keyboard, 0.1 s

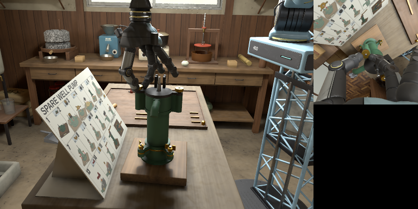R -45 232 744, 0 100 0, 70 0 71, 14, tips 0 -19 176, 30 125 157, 0 18 178, -30 125 157. Base. Camera 1392, 1 37 93, 100 -2 0

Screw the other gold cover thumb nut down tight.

> r3 z3 thumb 0 -4 0 middle 0 4 -1
